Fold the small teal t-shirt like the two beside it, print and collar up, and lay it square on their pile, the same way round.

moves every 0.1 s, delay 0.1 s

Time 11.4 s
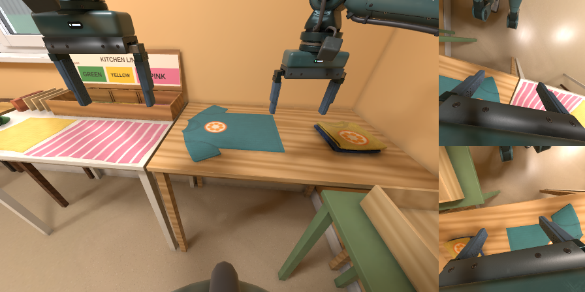C537 R547544344499600500400499503110e595502287 L453529323500600500400500503110e398489273 E501537

hold
E492510
E474535
E451566
E433590
E429596
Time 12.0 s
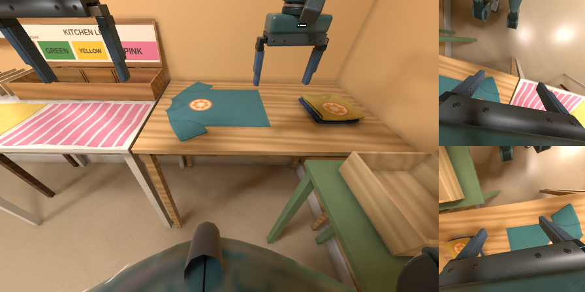C550 R527540353499600500401499486110e584497305 L438524316500600500401500486110e392484258 E492550

E440580
hold
hold
hold
hold
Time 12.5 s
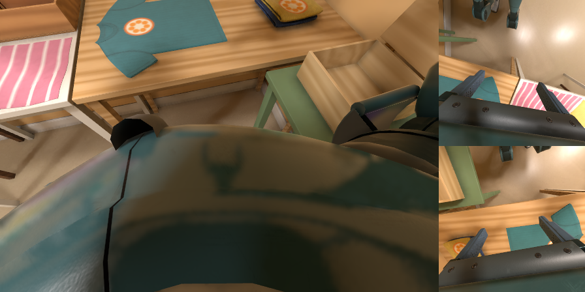C565 R501535360499600500406499466110e567493326 L422520306500600500406500466110e389480240 E480566

hold
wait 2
R500500500500502500496 L500501501500502500496
R501500500500505500491 L500502502500505500491
R501500499500508500500 L500502503500508500500
R502500499500510500496 L500503504500510500496
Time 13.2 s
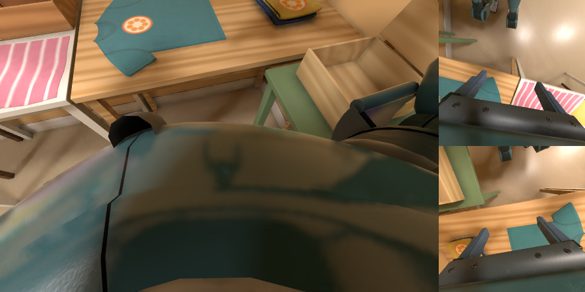C566 R501535360499600500404499470101e567493326 L422521307500600500405500470101e389481241 E480566

R502500499500512500500 L500504506500512500500
R502500499500514500496 L501505507500514500496
R502500499500516500500 L501505507500516500500
R503500499500518500496 L501506508500518500496
R503500499500518500500 L500506508500518500500e500503507
